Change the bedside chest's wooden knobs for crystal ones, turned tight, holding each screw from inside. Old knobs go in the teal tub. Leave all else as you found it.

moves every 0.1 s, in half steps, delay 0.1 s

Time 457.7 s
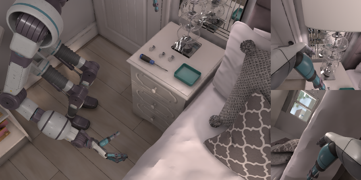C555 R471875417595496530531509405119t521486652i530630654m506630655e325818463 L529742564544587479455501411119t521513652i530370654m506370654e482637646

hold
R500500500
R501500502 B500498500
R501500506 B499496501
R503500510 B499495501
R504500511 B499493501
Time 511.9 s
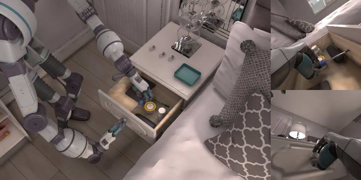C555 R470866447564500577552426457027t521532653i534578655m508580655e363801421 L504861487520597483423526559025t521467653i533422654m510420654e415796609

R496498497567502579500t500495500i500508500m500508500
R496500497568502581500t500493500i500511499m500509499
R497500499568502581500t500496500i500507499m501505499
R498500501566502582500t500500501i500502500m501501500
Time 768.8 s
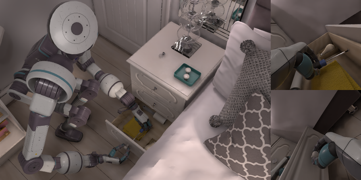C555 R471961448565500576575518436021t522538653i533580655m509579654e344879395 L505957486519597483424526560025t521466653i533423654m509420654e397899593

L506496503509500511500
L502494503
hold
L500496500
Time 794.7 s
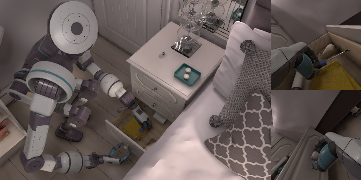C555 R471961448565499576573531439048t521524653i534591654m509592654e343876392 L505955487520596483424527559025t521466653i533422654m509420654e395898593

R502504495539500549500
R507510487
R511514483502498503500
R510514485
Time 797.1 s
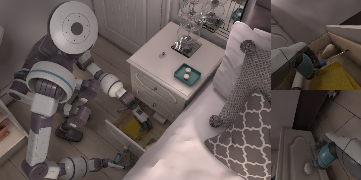C555 R478969440565500576558564451036t528535652i534591654m509591654e355874382 L505955487520596483424527559025t521466653i533422654m509420654e395898593

R505474497t498491502
R499474503t497490502
R490476510t496490501
R484480516t494489501
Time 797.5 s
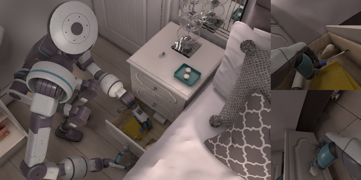C555 R479964440565500576558564450040t528531653i534591654m509591654e352872381 L505955487520596483424527559025t521466653i533422654m509420654e395898593

R478490519t493489501
R477500520t492491501
R475512521t491495500
R478518519t491500499 L499500498
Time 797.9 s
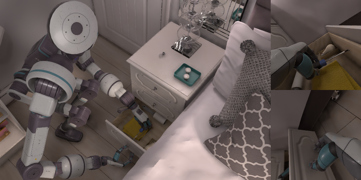C555 R475962443565500576558565451054t525517654i534591654m509591654e347871383 L505955487520596482424527559025t521466653i533422654m509420654e395898593

R485524510t493505499
R493528504t496507499 L496500497
R501530497t498508499
R510526492t501508499
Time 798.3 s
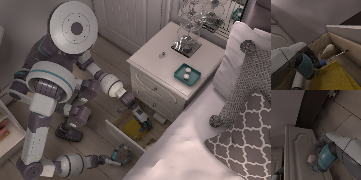C555 R472967445565500576558564450053t516518653i534591654m509591654e349874385 L505955487520596483424527559025t521466653i533422654m509420654e395898593

R514520488t503509500
R521510484t505507500
R522502481t506506500
R523492480t508504500
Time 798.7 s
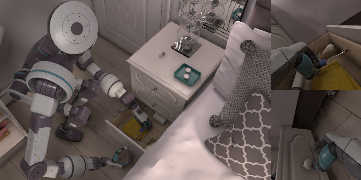C555 R475971443565500576558564450045t515526653i534591654m509591654e353875384 L505955487520596483424527559025t521466653i533422654m509420654e395898593

R522480486t509501501
R516474491t509497501
R508470498t508493502
R500470504t505490502
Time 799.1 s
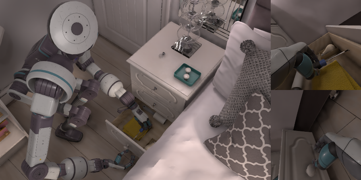C555 R479967439565500576559564450037t523534652i534591654m509591654e354873381 L505955487520596483424527559025t521466653i533422654m509420654e395898593

R491474512t502489501
R484480516t498488501
R478490519t496489501
R478500522t494492501
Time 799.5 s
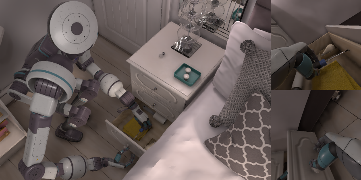C555 R477962441565500576558564450046t529525653i534591654m509591654e349871382 L505955487520596483424527559025t521466653i533422654m509420654e395898593

R477510520t493496500
R478518519t492500499
R484524513t492504499
R491528505t494507499
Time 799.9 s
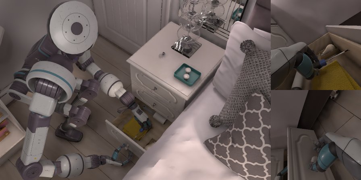C555 R473964445565500576558565451055t523516654i534591654m509591654e347873384 L505955487520596483424527559025t521466653i533422654m509420654e395898593

R501528497t496508499
R510526492t499509500
R514520488t502510500
R520512482t504509500
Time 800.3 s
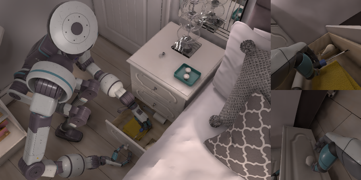C555 R473970445565500576558564450051t515521653i534591654m509591654e351875385 L505955487520596483424527559025t521466653i533422654m509420654e395898593

R522502481t506508500
R523492480t508506500
R521482484t509502500
R516474491t509497501
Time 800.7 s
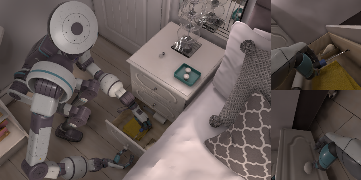C555 R478970440565500576559564450037t518534652i534591654m509591654e354874382 L505955487520596483424527559025t521466653i533422654m509420654e395898593

R506472499t508493501
R498470505t505490502
R490476510t502489502
R484480516t498488502
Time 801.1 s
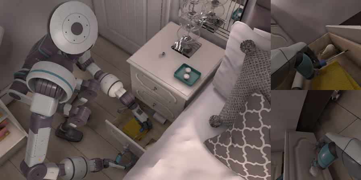C555 R479964440565500576558564450039t528532653i534591654m509591654e351872381 L505955487520596483424527559025t521466653i533422654m509420654e395898593

R478490519t496489501
R475498521t494492500
R477510520t493495499
R480518518t492499499
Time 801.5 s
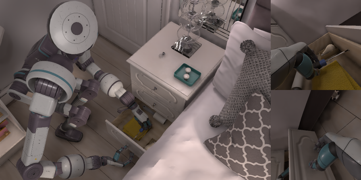C555 R475962443565500576558565450052t527519654i534591654m509591654e347871383 L505955487520596483424527559025t521466653i533422654m509420654e395898593

R486526512t492503499
R490528506t494506500
R494518501t496508500
Rt499509500
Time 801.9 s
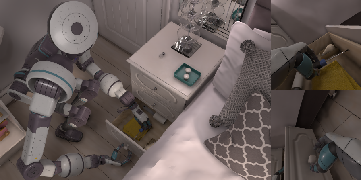C555 R472967445565500576558564450053t517518653i534591654m509591654e348873385 L505955487520596483424527559025t521466653i533422654m509420654e395898593

R500504500t501509499 L499500498
Rt503509499
Rt504509499 L496502497
Rt505509500
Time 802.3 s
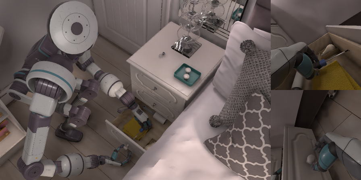C555 R472967446565500576558564450049t516522653i534591654m509591654e348873385 L505955487520596483424527559025t521466653i533422654m509420654e395898593

R501500497t506509500
Rt507509500
Rt508509499
R503502496
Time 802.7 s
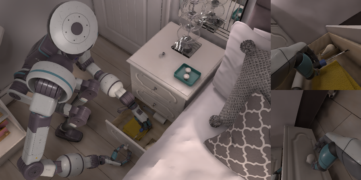C555 R472967446565500576559564450048t517523653i534591654m509591654e348873385 L505955487520596483424527559025t521466653i533422654m509420654e395898593

R504508495t508509499
R507512492t509509499
R509512491
R510508490t509509499
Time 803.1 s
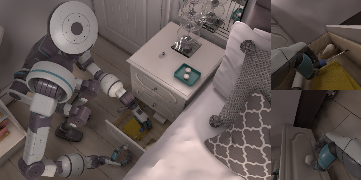C555 R472969445565500576559564450047t519525653i534591654m509591654e349874385 L505955487520596483424527559025t521466653i533422654m509420654e395898593

R514506488t510508499
R514504488
R513500486t510503500
R513498486
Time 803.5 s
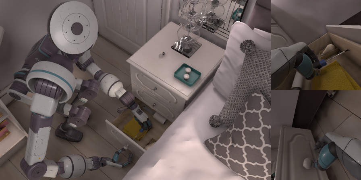C555 R474971443565500576559564450037t521534652i534591654m509591654e352875385 L505955487520596483424527559025t521466653i533422654m509420654e395898593

R515496490t509496501
R514494492t508492501
R512492493t506490502
R509490495t503488502 L499500498
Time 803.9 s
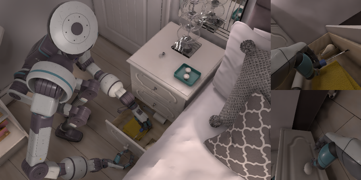C555 R477970440565500576559564450038t529534652i534591654m509591654e354874383 L505955487520596483424527559025t521466653i533422654m509420654e395898593

R508490498t499487502
R506488499t497486502 L496500497
R504486500t496485502
R501486502t495485501
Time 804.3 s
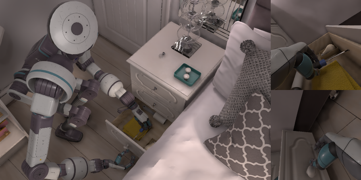C555 R479968439565500576558564451042t528530653i534591654m509591654e355873381 L505955487520596483424527559025t521466653i533422654m509420654e395898593

R498486505t494485501
R497486506t493485500
R494488510t492486500
R491490512t491489500
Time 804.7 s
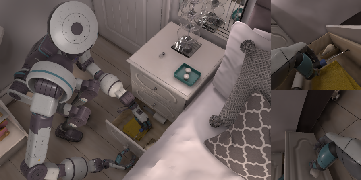C555 R479965439565499576558565451049t527522653i534591654m509591654e353872380 L505955487520596483424527559025t521466653i533422654m509420654e395898593

R487492514t490491500
R488494511t489494500
R485496510t489498499
R483498511t490502499
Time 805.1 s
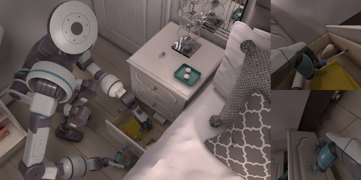C555 R478962441565500576558565451057t522514654i534591654m509591654e350871381 L505955487520596483424527559025t521466653i533422654m509420654e395898593

R483500511t491505499
R484504509t493508499
R484506509t494510499
R485508510t495511499
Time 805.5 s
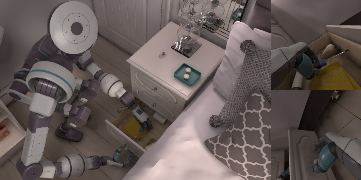C555 R476962443565500576558565451056t519515654i534591654m509591654e348871382 L505955487520596483424527559025t521466653i533422654m509420654e395898593

R485510510t496513499
R486512508t497514499
R490514506t499515499
R490516503t500515498
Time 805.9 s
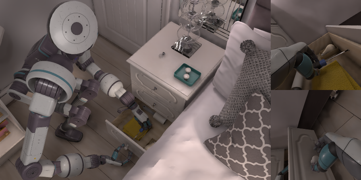C555 R473963445565500576558565451053t517519654i534591654m509591654e346872384 L505955487520596483424527559025t521466653i533422654m509420654e395898593

R492518502t501515498
R496518500t502516498
R498518497t503515498
R500514496t505514498
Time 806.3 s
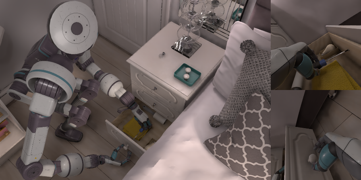C555 R472966446565500576558564450047t515524653i534591654m509591654e347873385 L505955487520596483424527559025t521466653i533422654m509420654e395898593

Rt507513498
Rt508511499
Rt509510499
Rt510509499
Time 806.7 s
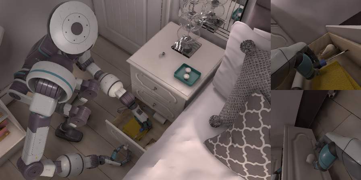C555 R472967446565500576559564450044t516527652i534591654m509591654e347873385 L505955487520596483424527559025t521466653i533422654m509420654e395898593

Rt511508499
R502496495t507506500i500498500m500498500
R501488497t505505501i500496501m500496501
R500480500t505504501
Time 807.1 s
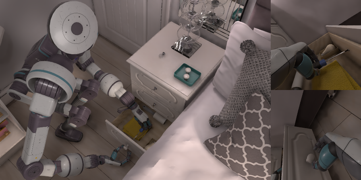C555 R471966446565500576558564450043t516527653i534590655m509589654e347873385 L505955487520596483424527559025t521466653i533422654m509420654e395898593

R497476502t505501500i500495500m500495500
R496476505t505501500i500493500m500494500
R496480505i500493500m500494500
R496486505i500494500m500495500
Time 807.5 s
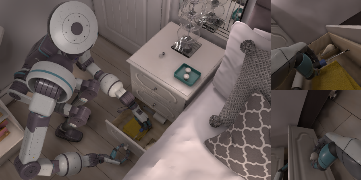C555 R471961447565500576558564450035t521527653i534582655m509583655e343871385 L505955487520596483424527559025t521466653i533422654m509420654e395898593

R496494505501500502500i500493500m500494500 L499500498
Ri500496500m500494500
Rt501504500i499497499m500498499 L496500497
Rt501514497i498493497m499494497
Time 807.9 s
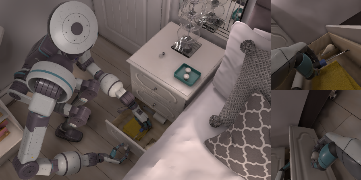C555 R471961447565500576558565450031t521528653i534579655m509579655e342871385 L505955487520596483424527560025t521466653i533422654m509420654e395898593

R498498501499498498500t503527493i497486495m499489494
R498500501488500486500t504534488i497481493m499483492
R498500501463500454500i497480493m499483492
R497500499440500428500t503533488i497479493m499482492
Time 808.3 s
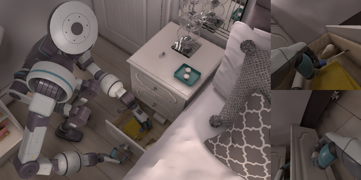C555 R471961447565500576566549444021t522536652i534578655m509578654e342874389 L505955487520596483424527559025t521466653i533422654m509420654e395898593

R497500499431500417500e525556566
R497500499431500417500
R497500499431500417500t504533488
R498500501432500414500
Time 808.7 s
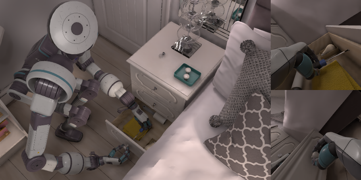C555 R471960447565501576571463440021t521536652i534576655m508577654e349886403 L505955487520596483424527559025t521466653i533422654m509420654e395898593

R498500501432500414500
R497500499442500429500
R495500498469498460500
R494500497
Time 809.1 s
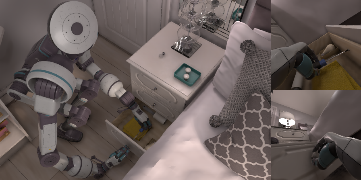C555 R471960447565500576547421460021t520535652i534576655m508577654e364893410 L505955487520596483424527559025t521466653i533422654m509420654e395898593

R493500495
R492500493
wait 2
R494500497t503521494i498488496m500489496
R497500499t501504499i500498499m500498499
Rt500499500i500501500m500501500
R498500501504500507500
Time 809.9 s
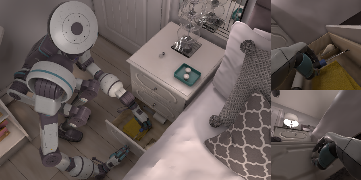C555 R470960447564500576547421460024t520534653i534578655m508579655e365893410 L505955487520596483424527559025t521466653i533422654m509420654e395898593

R498500501528500535500t500499500i499500500
R498500501555500566500i500501500m500500499 L499500498
R497500499568500581500t500497500i500504500m500504500e411454455
R497500499570502585500t501493500i500511499m500509499
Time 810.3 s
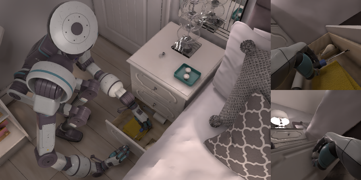C555 R471960447564500577571461441028t520532653i534580655m508581655e353888405 L505955487520596482424527560025t521466653i533422654m509420654e395898593

R497500499571502586500m500509499
R497500502571502586500t501497501i500505500m501505500
R497500502571500586500t501501500 L496500497
R497500504565500580500m500499500
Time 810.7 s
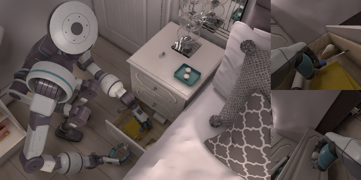C555 R471960447565499576573530439043t521526653i534589655m509589654e342876391 L505955487520596482424527560025t521466653i533422654m509420654e395898593

R497500502540500551500m500499500
Rt500501500
hold
R502498499
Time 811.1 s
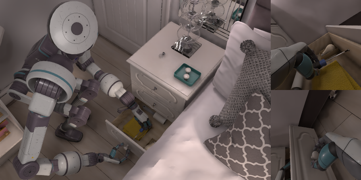C555 R470961447565500576558564450040t521528653i534588655m509588654e342871385 L505955487520596483424527559025t521466653i533422654m509420654e395898593

hold
hold
hold
R501500497
hold
